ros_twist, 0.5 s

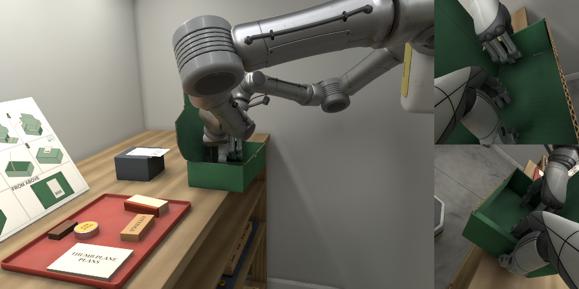R 597 -101 879, 2 -10 -100, -10 99 -10, 4, tips 18 48 133, 24 68 134, 7 69 133, -11 69 130. L 590 57 868, 0 0 -100, -57 82 0, 43, tips 13 -19 133, 25 -79 134, 6 -78 134, -11 -81 132. Base. Camera 125 950 1226, 45 -85 -26, -89 -46 -4

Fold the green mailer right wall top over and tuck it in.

right_twist: {linear: {x: 0.000, y: 0.001, z: -0.021}, angular: {x: -0.29, y: -0.03, z: 0.00}}
right_gripper: {position: 0.000}
right_thumb: {thumb_x: 0.007, thumb_y: 0.003, thumb_z: -0.002}
right_index: {index_x: 0.001, index_y: -0.004, index_z: -0.003}
right_middle: {middle_x: 0.000, middle_y: 0.000, middle_z: 0.000}
right_ring: {ring_x: -0.001, ring_y: -0.002, ring_z: 0.000}
left_twist: {linear: {x: 0.000, y: 0.000, z: 0.000}, angular: {x: 0.00, y: 0.00, z: 0.00}}
left_gripper: {position: 0.028}
left_thumb: {thumb_x: 0.000, thumb_y: 0.000, thumb_z: 0.000}
left_index: {index_x: 0.000, index_y: 0.000, index_z: 0.000}
left_middle: {middle_x: 0.000, middle_y: 0.000, middle_z: 0.000}
left_ring: {ring_x: 0.000, ring_y: 0.000, ring_z: 0.000}
cmd_vel: {linear: {x: 0.000, y: 0.000}, angular: {z: 0.000}}
